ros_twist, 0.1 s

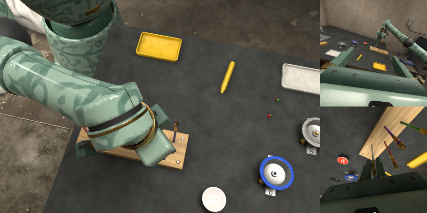R 730 -145 110, 1 28 -96, -100 5 0, 14. L 455 259 241, 67 -74 -10, -74 -67 6, 110. Camera 861 -238 627, -32 24 -92, 60 80 0

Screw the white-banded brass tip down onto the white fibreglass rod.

right_twist: {linear: {x: -0.001, y: 0.000, z: 0.000}, angular: {x: -0.01, y: -0.03, z: -0.19}}
right_gripper: {position: 0.014}
left_twist: {linear: {x: 0.000, y: 0.000, z: 0.000}, angular: {x: 0.00, y: 0.00, z: 0.00}}
left_gripper: {position: 0.110}
